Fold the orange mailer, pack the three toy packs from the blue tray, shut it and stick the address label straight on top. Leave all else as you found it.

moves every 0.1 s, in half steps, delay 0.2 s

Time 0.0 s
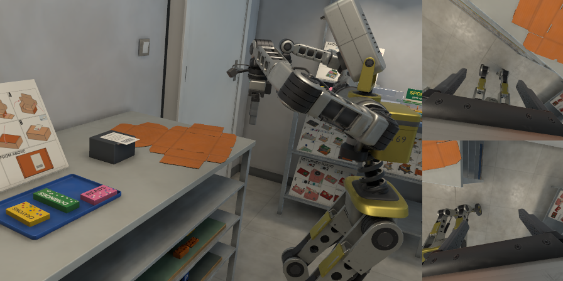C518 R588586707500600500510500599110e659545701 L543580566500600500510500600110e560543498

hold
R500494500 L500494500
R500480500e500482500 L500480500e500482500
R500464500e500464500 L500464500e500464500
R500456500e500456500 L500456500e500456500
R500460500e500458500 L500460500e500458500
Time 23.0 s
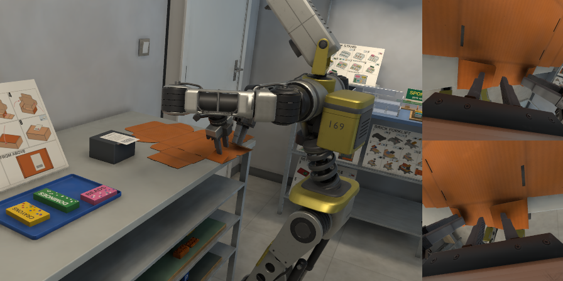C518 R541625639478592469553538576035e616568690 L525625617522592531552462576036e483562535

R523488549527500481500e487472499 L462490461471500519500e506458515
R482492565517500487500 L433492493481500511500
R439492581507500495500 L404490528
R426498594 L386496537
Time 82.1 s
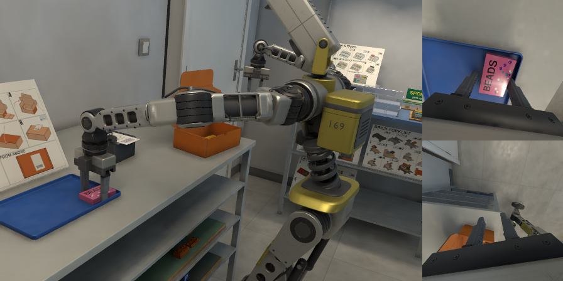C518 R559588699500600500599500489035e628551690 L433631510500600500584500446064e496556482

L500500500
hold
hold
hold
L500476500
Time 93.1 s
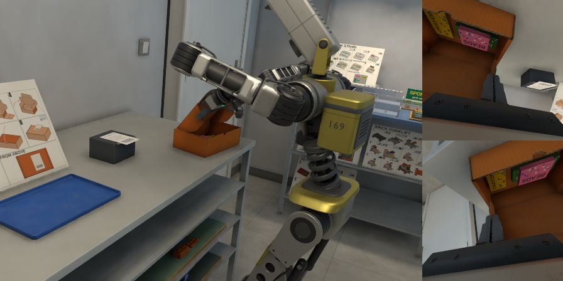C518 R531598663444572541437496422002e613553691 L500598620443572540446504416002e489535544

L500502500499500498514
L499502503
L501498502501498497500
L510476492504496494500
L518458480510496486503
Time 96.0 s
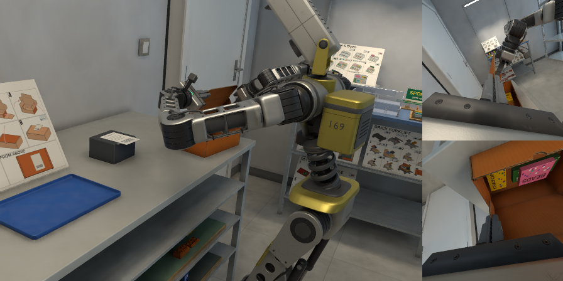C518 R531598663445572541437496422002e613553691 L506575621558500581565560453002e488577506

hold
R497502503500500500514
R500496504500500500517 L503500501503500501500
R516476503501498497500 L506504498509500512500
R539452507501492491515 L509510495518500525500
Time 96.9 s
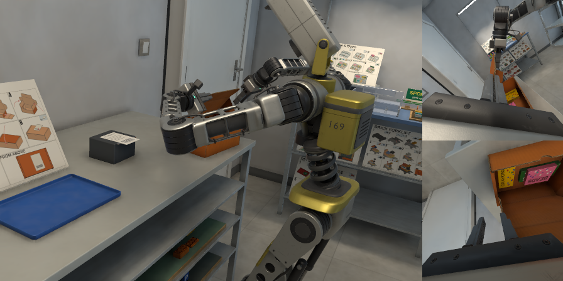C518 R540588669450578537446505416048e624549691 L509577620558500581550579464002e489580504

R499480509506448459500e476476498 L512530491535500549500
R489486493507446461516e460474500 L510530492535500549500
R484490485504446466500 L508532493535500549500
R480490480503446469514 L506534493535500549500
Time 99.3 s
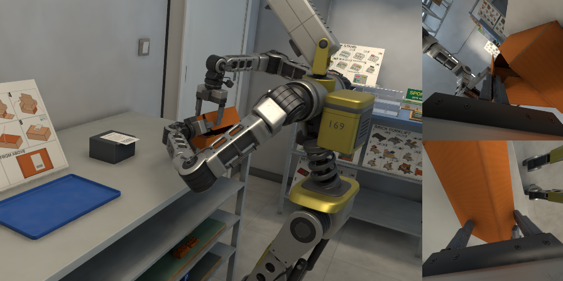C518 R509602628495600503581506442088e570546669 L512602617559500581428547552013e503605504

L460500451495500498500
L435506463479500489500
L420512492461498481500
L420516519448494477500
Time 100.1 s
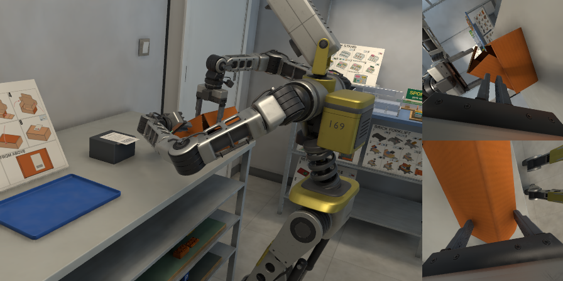C518 R509602628495600503581506442088e570546669 L487606616557526578441579517013e493592511

L429518544444478476500
L430520546445474478500
L439524553448474481500
L479536570461480487500
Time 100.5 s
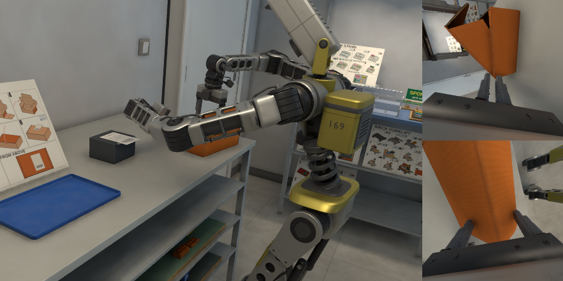C518 R509602628495600503581506442088e570546669 L472610626552547571457586474013e487582529

L524548587478488493500
L556554586
R499504503 L569548570498498501500
R491510505 L561530532
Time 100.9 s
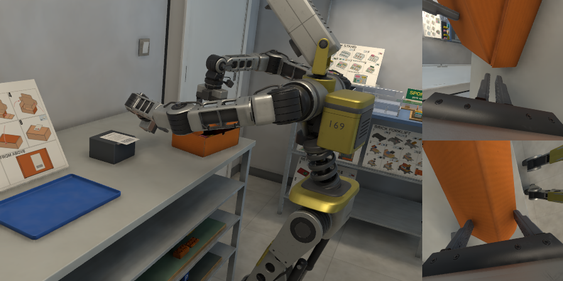C518 R509602628495600503581506442088e570546669 L474619642549557566466582454013e490580548

R487518511 L542512499
R483522513 L521504488
R481518511
R486518508500500500500
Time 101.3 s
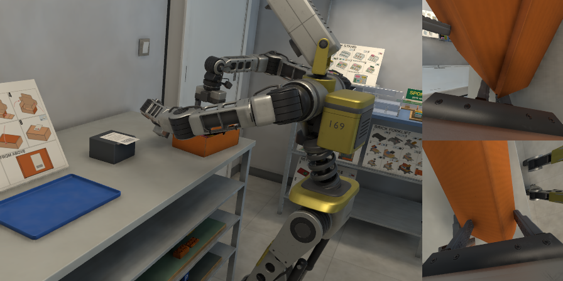C518 R507605630495600503581506442089e569548669 L483623645548558566466582453013e490583545

R489518506499500498500
R497514503497500497500
R502516499495500493500
R507518495495500491500
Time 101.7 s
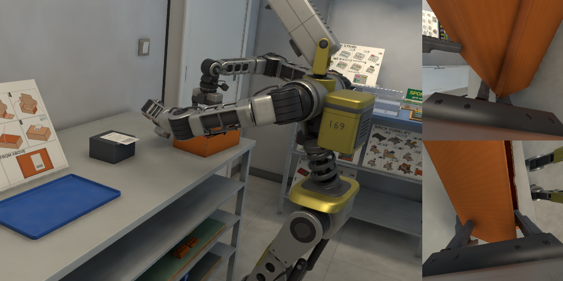C518 R505607631496600503581504442089e568549668 L483623645548558566466582453013e490584545

R511520494494500489500
hold
hold
hold
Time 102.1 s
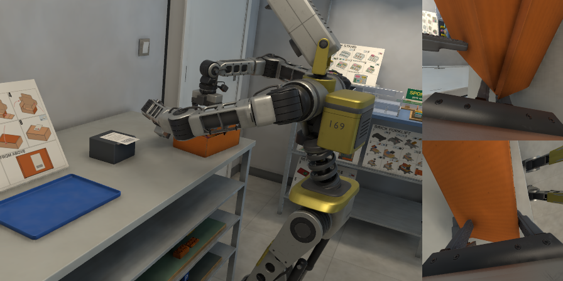C518 R506608630500600501581501442089e567550668 L484623645548558566466582453013e490584545

R505516496495502493500
R509520495495502493508
R511522494495500493500
R509520495496500495503
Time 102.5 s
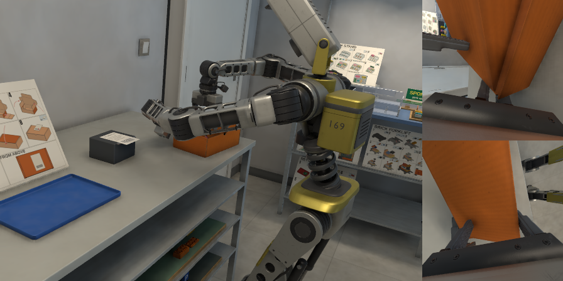C518 R507609629500600500581500441098e567551668 L484623645548558566466582453013e490584545

R511520494
R509512495 L497500497
R507490495 L474484486
R509468495 L446464471
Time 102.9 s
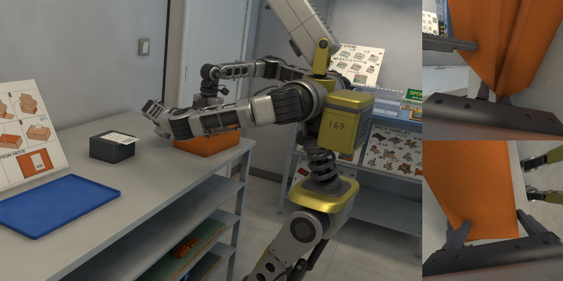C518 R508611629501600499581499441101e568552668 L484623645548558566466582453013e490584545

R523458483 L435444446502496499500
R544462469 L439438423504492499503
R552470461 L454446417510478498500
R554480461 L471460423518462497503
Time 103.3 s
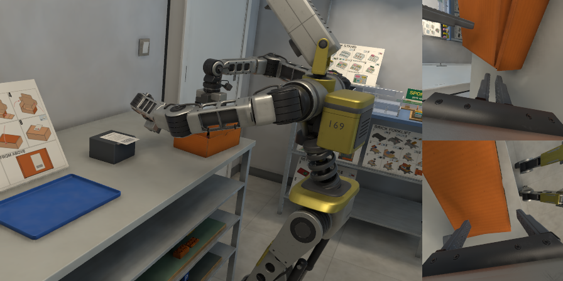C518 R512605626502600499581498442101e569549669 L473614637547557567467582453013e488580542

R542500469 L484472429525452497500
R525528482 L491474431527446498504
R514546491 L491478431528442496500
R509548495 L488484428530442495503
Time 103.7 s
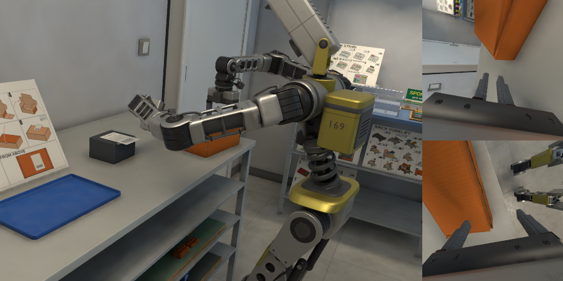C518 R522604619502600499581498441101e571547671 L467605618520544588484590459023e489581506

R505538496 L485492431526450496500
R502530499 L481502439521462499500
R502524499e501506502 L478510446516468498500
R502522499e501506502 L478514448515470499503
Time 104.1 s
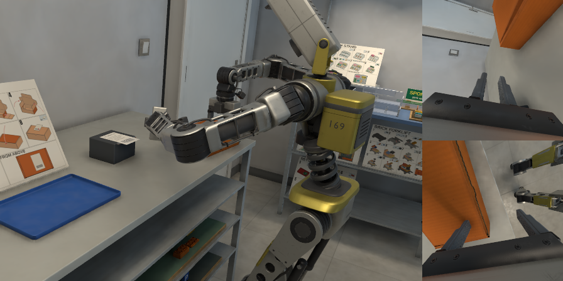C518 R523612618502600499581498441101e571551671 L464603605489527596498596472026e496579488

R502514499e501506502 L479514450515472499500
R502510499e497504497 L478516453513474500500
L476518453512474498500
R502510499 L476518453512474498500
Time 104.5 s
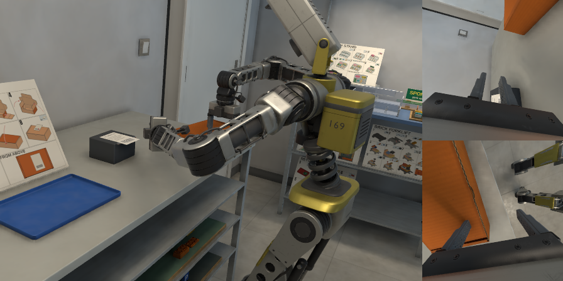C518 R523615618501600499581498442101e571552671 L459606593468517593504599483029e505582478

R502502499 L477520455513476500500
R501476502 L473528463511480500500
R499450515497500497491 L474530476508484499500
R495446555 L486516490
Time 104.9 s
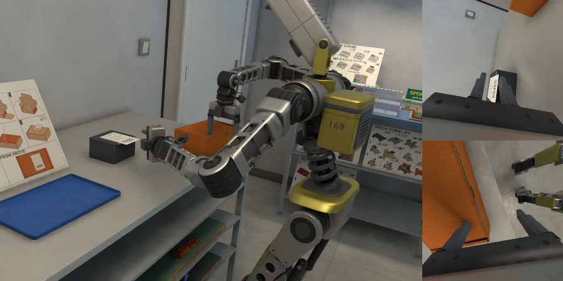C518 R523614618501600499581498442101e571552671 L454610583452509587507600493029e516593474

R492458593500500500491 L497506497
R489470613
R490478615503500501491
R489482613
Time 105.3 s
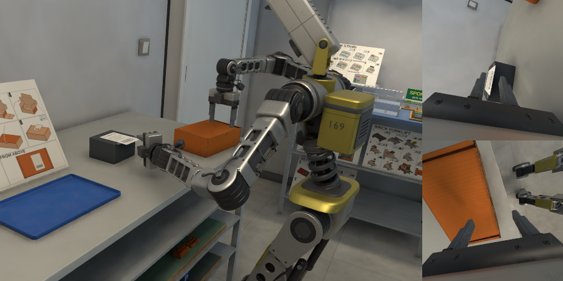C518 R522603635502600498581498442083e580548678 L452613581447507585508600496029e522601476

R491484602503500501496
R492488576
R496492546
R497496520
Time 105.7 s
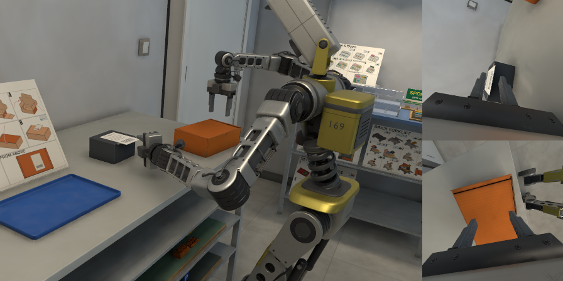C518 R520600655501600499581499442070e586547682 L452613581447507585508600496029e522601476

R498500507501500502500
R500500500
hold
L497500503
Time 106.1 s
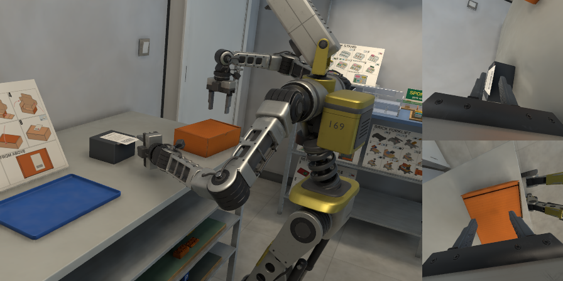C518 R520599659500600500581500442070e588547682 L452613581447507585508600496029e522601476

L488502507
L476504511
L466504517
L464504518
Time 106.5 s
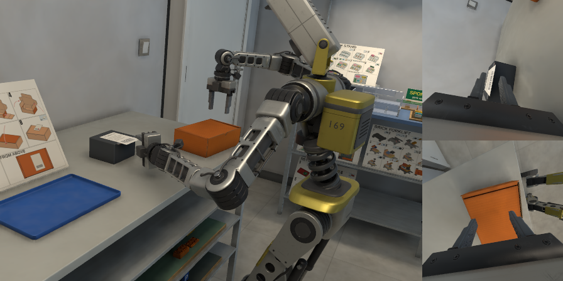C518 R520599659500600500581500442070e588547682 L449614583447507585508600496029e520602478

L473502512
L483502506
L493500503
hold
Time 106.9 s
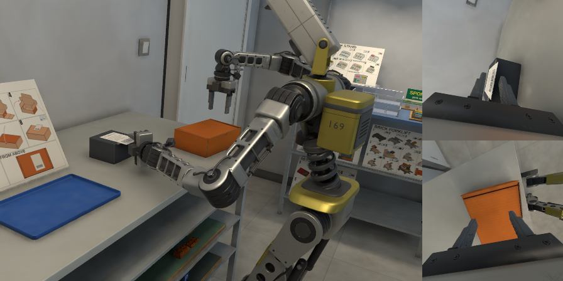C518 R520599659500600500581500442070e588547682 L443614585447507585508600496029e517603482

hold
L500500500500498500471
hold
hold
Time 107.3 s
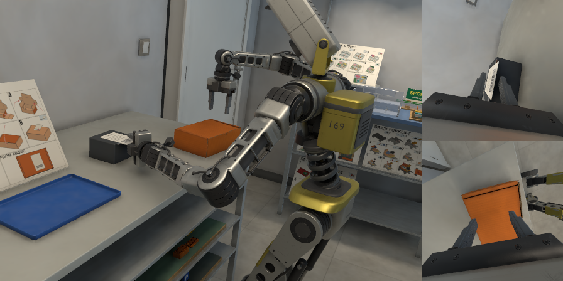C518 R520599659500600500581500442070e588547682 L443614586447507585508600496029e516603483

hold
hold
hold
L501486504497502493500
L503468503493502488500
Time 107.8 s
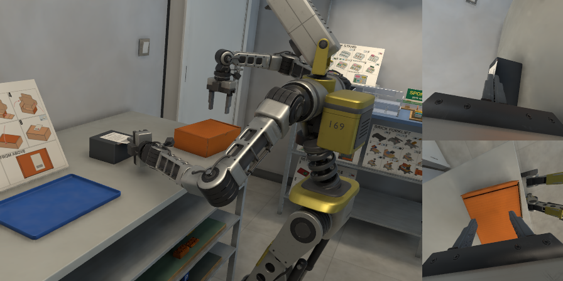C518 R520599659500600500581500442070e588547682 L443614586447507584508600496000e516603482

L517438504
L539422507
L568442534500504500500
L592472568501508502500
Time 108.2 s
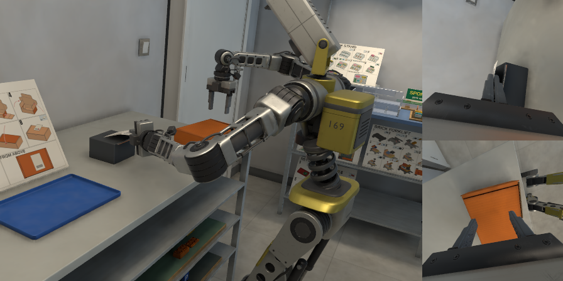C518 R520599659500600500581500442070e588547682 L445605587448512584513599494000e507586478

L603488587501508502500
L607492590500508500500
R500500500 L608494590500508500500
L607494590501508502500
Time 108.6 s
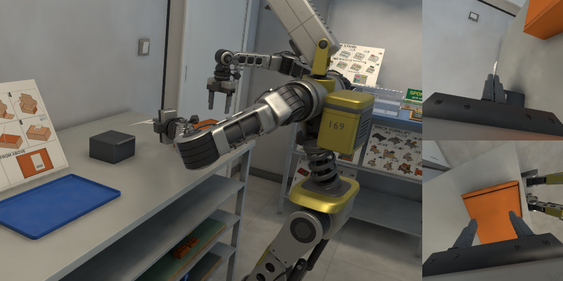C518 R520599659500600500581500442070e588547682 L468598604452512587512599493000e500582484

L607492590501508502500e477552592
L606492588500510500500e483548603
L606494588500510500500e493550612
R499502498500500500482 L605500587500508500500e506552619
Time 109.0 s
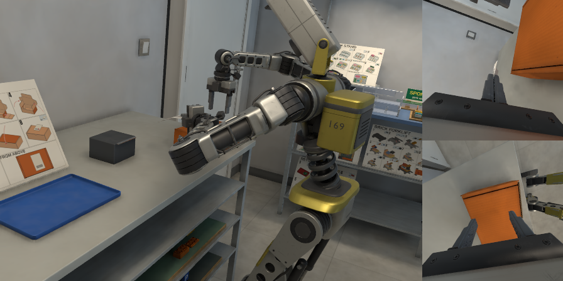C518 R520599659500600500581500442070e588547682 L489597621457511589511599493000e496591499

R491504493 L607514579499504496500e522554616
R484510485501500502460 L604530568498502494500e537554604
R476520475503500501469 L583548546498502494500
R470530471503498501482 L557556528496502495500
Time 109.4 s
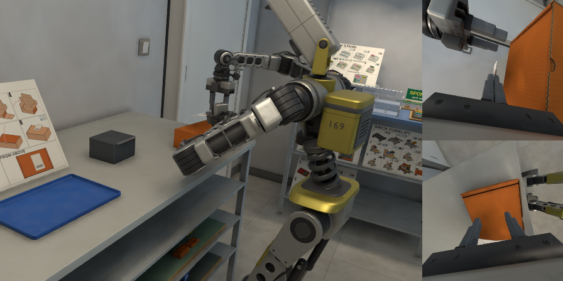C518 R518600658500600500581500442038e587548682 L512599639461513591512599492000e497602524

R472540472501498504500 L530548512
R480548482 L514534503
R489542489 L506518500
R496528495 L500506500
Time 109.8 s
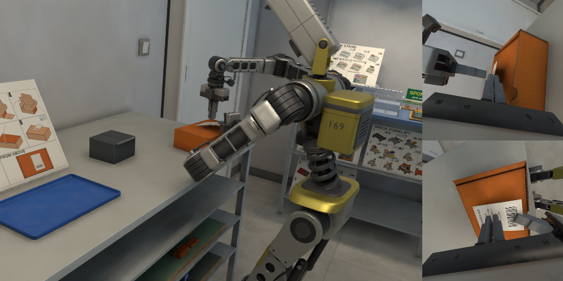C518 R512609652498600501582502442004e580552679 L523610644462515591514598490000e506611533

R499524498
R501522502 L498502501
R501518502
hold
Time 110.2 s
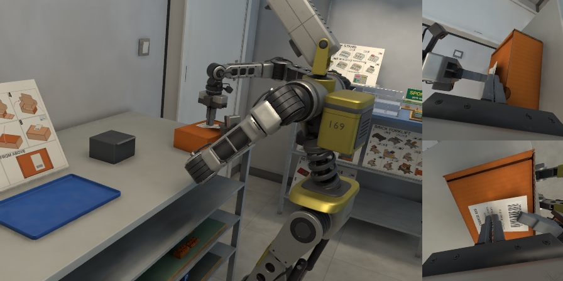C518 R512613651498600501582503442004e579554678 L523611644462516591515598489000e506612533

R501514502
hold
L498502501500500500500
hold
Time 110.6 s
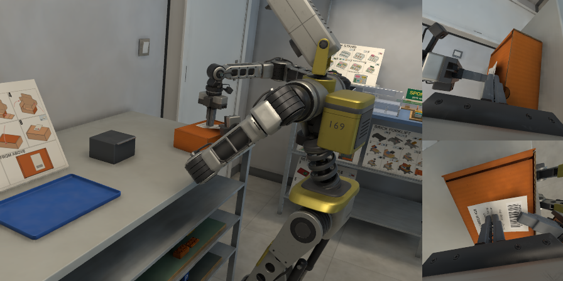C518 R512613651498600501582502442004e579554678 L523611644462516591515598489000e506612533

L498500501
hold
L498498501501500502510
L498498501501500502507
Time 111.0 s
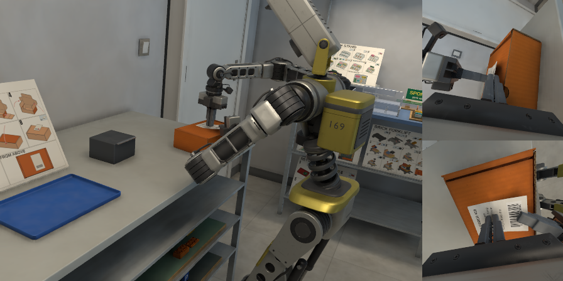C518 R512614651498600501582502442004e579554678 L523611644463517591516598488000e506612533

L500504500
L500494500500500500506
L501486497503498501500
L507486474
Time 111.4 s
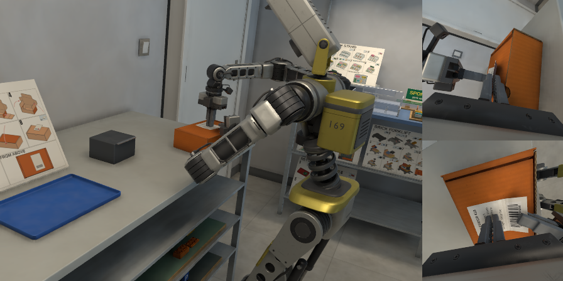C518 R512614651498600501582502442004e579554678 L522610644462516591515598489012e506611533

R501510502502500499514 L516482441502500499511
L487476419497500499500
R501510504500500500527 L440466420496500495511
L412458424495500493500e446420396
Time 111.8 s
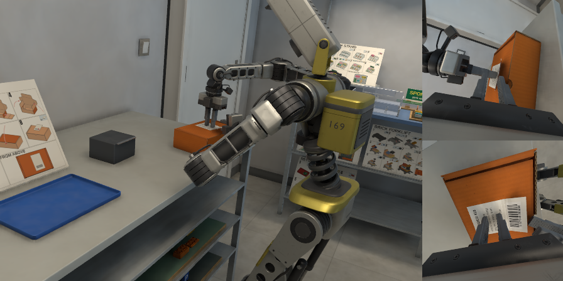C518 R512614651498600502582503442019e579554678 L523606633462515591515598490023e504610524

R501510502499500498528 L406456426495500493511e454404394
R500510500 L405454429495500493500
R499512498500500500525 L407456430495500493505
L425464443496500495500
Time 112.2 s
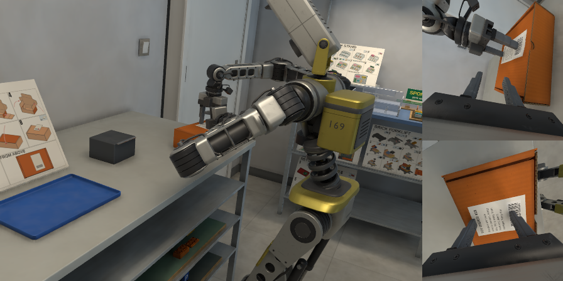C518 R512614651498600502582503442073e579554678 L506598619463520591519597487045e496597507

R503512501499500498505 L447476462497500497500
R503512501 L471488481
R505510502 L489496493
R505490502
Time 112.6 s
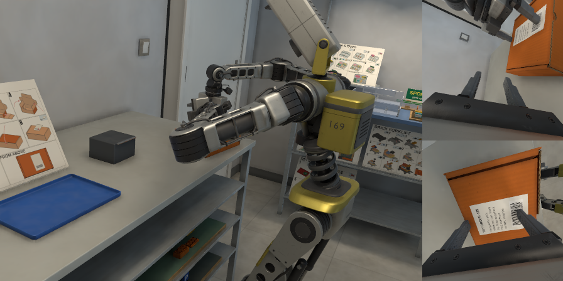C518 R511614651498600501582503442103e579554678 L491591608464524590523596484050e496578488

R508462505
R524436525
R546428549499500498497
R564438568
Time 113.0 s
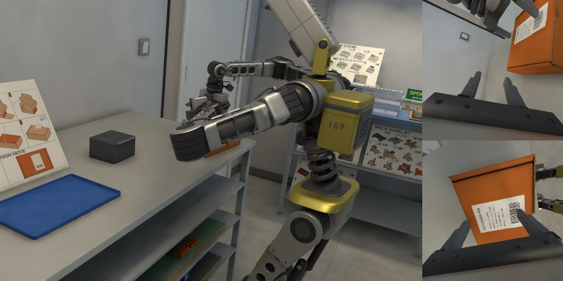C518 R514607653498600501582503442103e582551680 L491591608464524590522596484050e496578488

R573452575
R574460577499500498500
R572464573499500496500
R556470558
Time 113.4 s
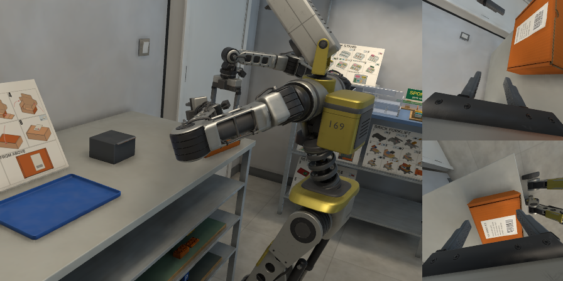C518 R529595669498600501582502442100e599547687 L491590608464524590522596484050e496578488

R538480539
R518490519
R507498506
hold
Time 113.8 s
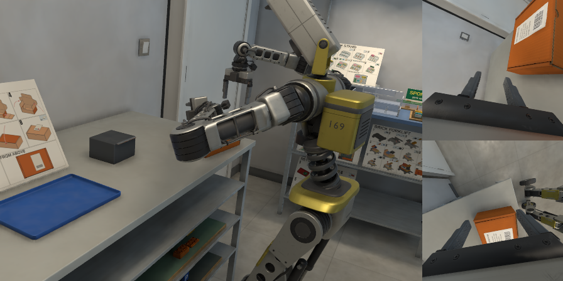C518 R538591678500600500582501442100e609547689 L491591608464524590522596484050e496578488

hold
hold
hold
hold
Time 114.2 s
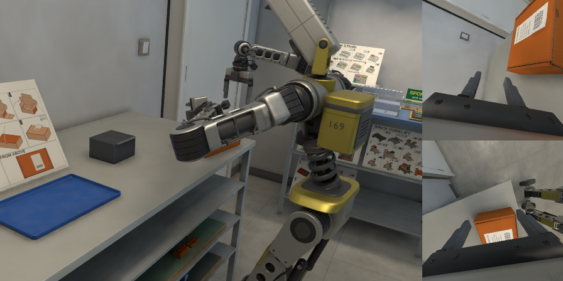C518 R538591678500600500582500442100e609547689 L491591608464524590522596484050e496578488

hold
hold
hold
hold
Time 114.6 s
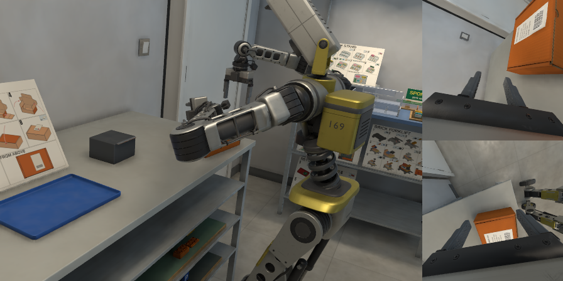C518 R538591678500600500582500442100e609547689 L491591608464524590522596484050e496578488

done
